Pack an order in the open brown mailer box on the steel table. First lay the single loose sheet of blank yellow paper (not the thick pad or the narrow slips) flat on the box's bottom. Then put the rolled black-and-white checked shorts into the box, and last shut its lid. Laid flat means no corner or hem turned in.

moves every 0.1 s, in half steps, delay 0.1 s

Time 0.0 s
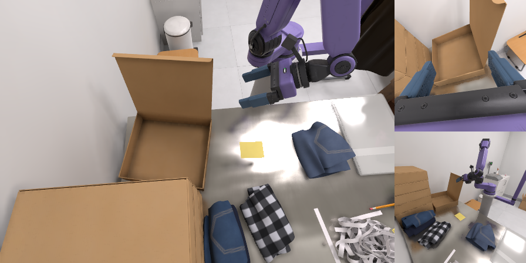C567 R524616331414551509521518596094e549539367

hold
R503510497501500499500
R510526493501498496500
R518548487503494494500
R525568482504492490500
R530580479505492489500
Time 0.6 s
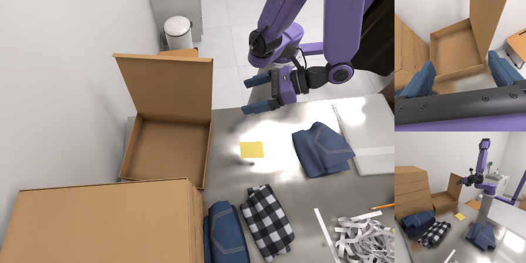C567 R528626328416555507518515597094e555541359

R532586478507492487500
R533588476505490486500
R536590476505490486500
R536588476505492486500
R536588476507492484500
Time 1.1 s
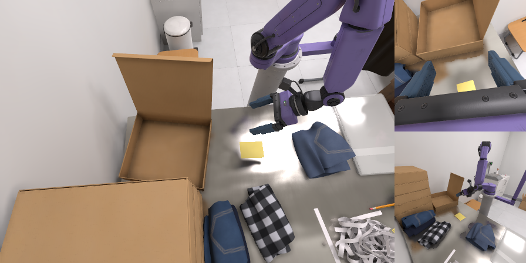C567 R537651322423564503511508599094e569551339

R535588478507490484500e534554449
R533588476505490486500
R532586478505492486500
R530580479505492486500
R528566482502492489500
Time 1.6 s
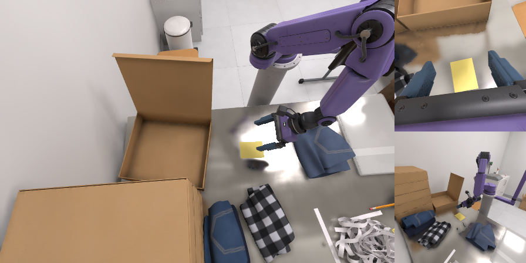C567 R546675315432573502504501600094e579567325

R521546487503494491500
R511526494
R503510497
hold
hold
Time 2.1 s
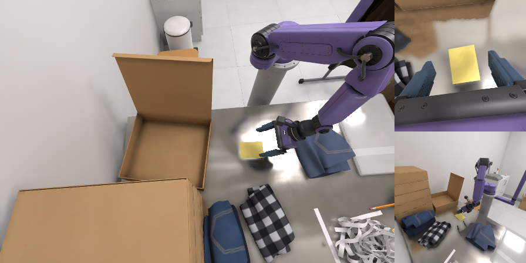C567 R549682313434575501501500600094e581572321

R500502500
R494516500
R489534500500498500500
R484554502
R482568502
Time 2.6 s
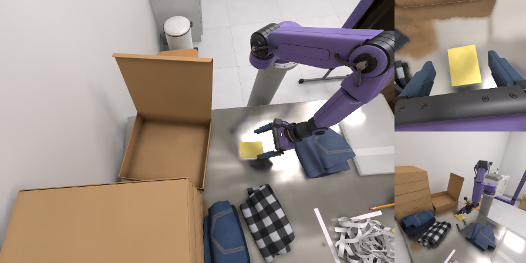C567 R547689314434575500500500600094e581579318

R486566500e505562472
R494554500
R497538500
R500524500
hold
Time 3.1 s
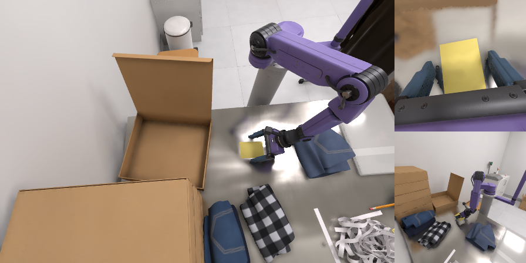C567 R544702314434575500500500600094e582592313

R501504501
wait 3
R501504501500500497500
hold
R501506501
R501506501500500497471
hold
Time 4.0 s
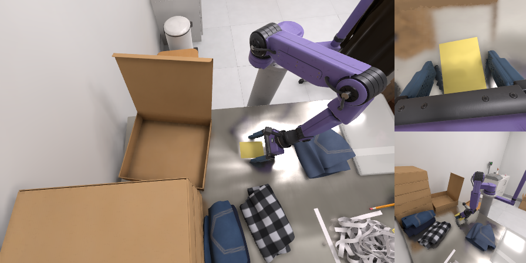C567 R544702314434575500500500600094e582592313

R501504501
hold
R499504501500500500500
hold
hold
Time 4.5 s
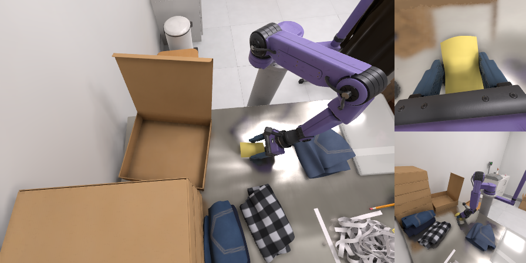C567 R545702314435576500500500600065e582591313

hold
R499496501
R499486501
R499480501
R500478500
R500476500
R500478500
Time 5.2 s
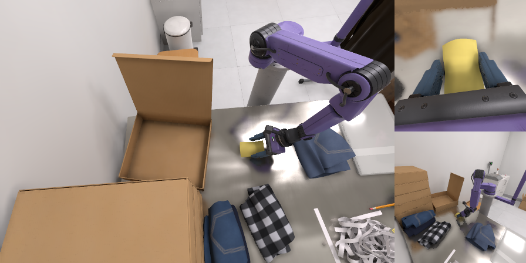C567 R545698314435576500500500600065e581586315

R499478499
R499478499
R500478500
R499482501
R500490500
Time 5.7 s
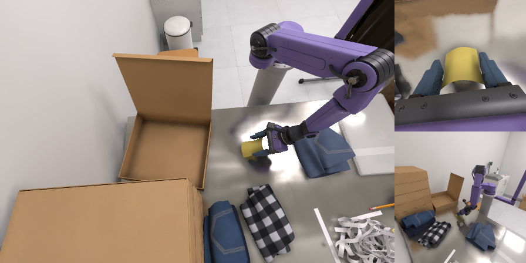C567 R545692314435576500500500600065e580580316

R500496500
hold
hold
R500486500
R500468500
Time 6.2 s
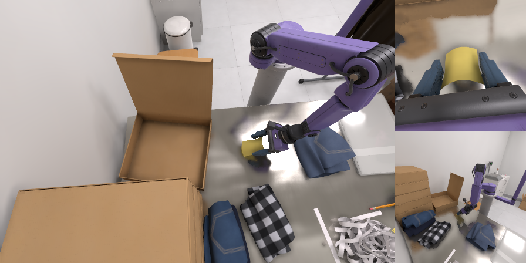C567 R544690314435576500500500600065e580579317

R500452500
R499440499
R493432496500502503500
R481432494
R461446486501502501500
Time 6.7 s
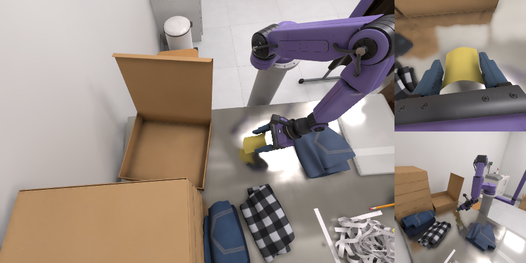C567 R543675313434575500501500600065e574564324

R444464478500504503500
R434480474500506503500
R430492472500504503500
R427498475500504503500
R426498480499504504500e450504483
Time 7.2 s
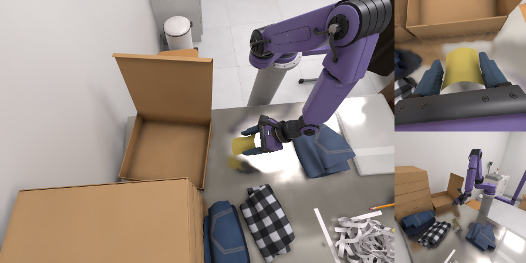C567 R527668307433574503505500600065e558561323

R426496482499504504500e450502483
R426498485500504503500e450502489
R425498490500504503500e447504492
R426498494500502503500e450502494
R426496499500502503500e449502499
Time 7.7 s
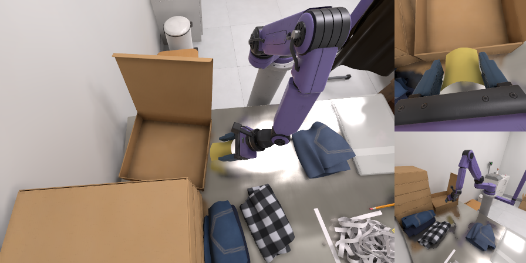C567 R506667303432573506509500600065e544561320

R424496505499504504500
R424498511499504504500
R425498515500504503500e451502506
R427496519500504503500e452500507
R429496523500504503500e452500513
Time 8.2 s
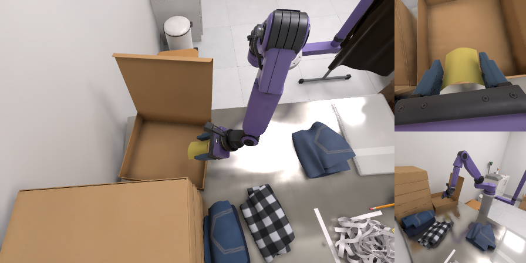C567 R485666306430571509513500599065e530562322

R429500526500504503500e451504514
R430504528e451508514
R430510522500502503500e451514511
R430516513e452520507
R432520508e453524503
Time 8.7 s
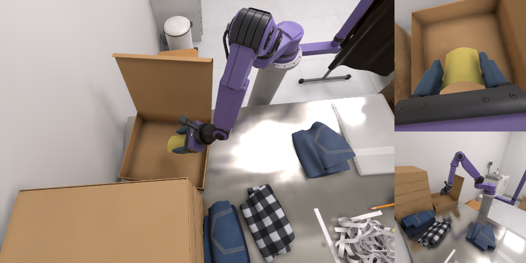C567 R465668313429569511515500599065e516565326

R442522503
R458518501
R469514501
R486508498
hold
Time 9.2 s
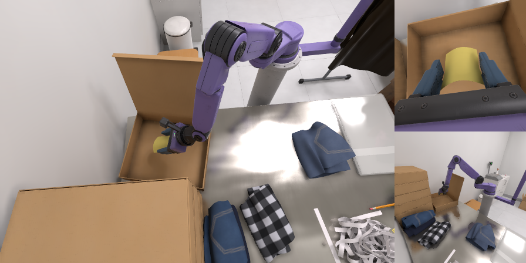C567 R452673314429569511516500599065e508571326

R500500500
hold
R500502500
R499520501500502500500
R497540503
R497558503
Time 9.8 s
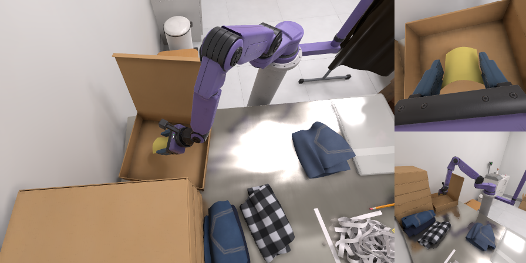C567 R452677314429569512516500599065e507574325

R497568503
R500568500
R506562500499500499500
R508552500
R511544500
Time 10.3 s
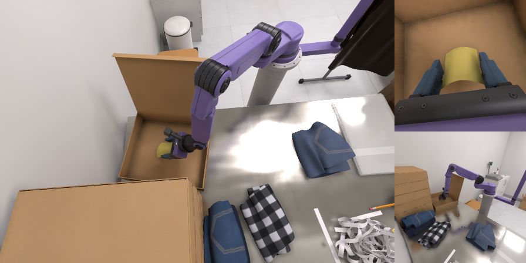C567 R452695314429570512517500599065e502589320

R510534498
R507526498500500500523
R504514498
hold
hold
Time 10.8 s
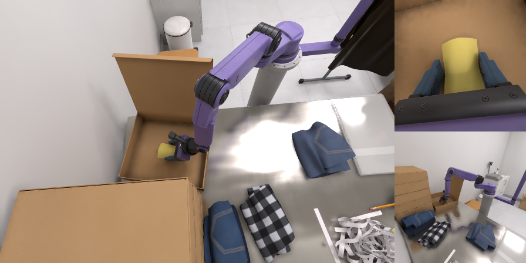C567 R454700314429569512517500599065e502595318

R500500500
hold
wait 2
R503480500500498500500
R506454497500496500500
R508428497500494500500
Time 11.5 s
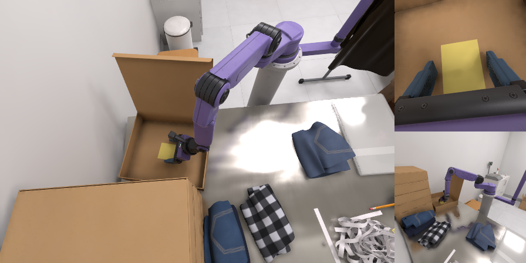C567 R454697314429570511516500599088e503590318

R513410495500492500500
R525404488500486500500
R543412480500482500500
R566438468501474501500
R585466456501466501500
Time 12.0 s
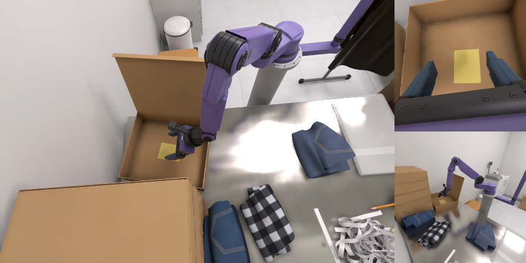C567 R462674310428570501502501600088e515568324

R593486450500464500500
R597494449500464500503
R596498450500464500500
R596498450500464500500
R593498453500464500500
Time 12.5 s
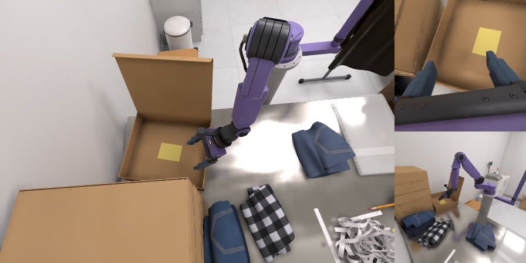C567 R488670296432569477468500595088e532564318

R595498452499462501500
R596498453500462500500
R596496453500464500500e560494483
R596496453500464500500
R596498453500464500500
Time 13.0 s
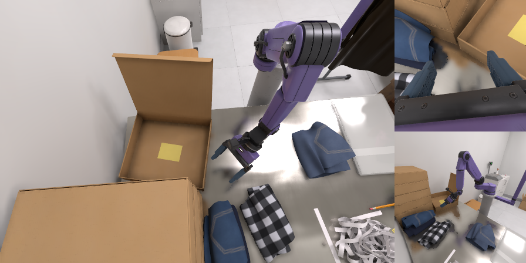C567 R515669283444569454437500578091e549563314

R596498453500462500500
R599496453499462499500
R600496452499464499500
R602498453500464500503
R599498456500464500500
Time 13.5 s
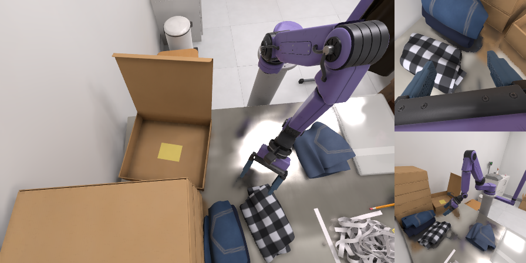C567 R542669270463568437414500551091e564563313

R594496459500466500500
R573498467500474500500
R550498476500482500500
R525498488
hold
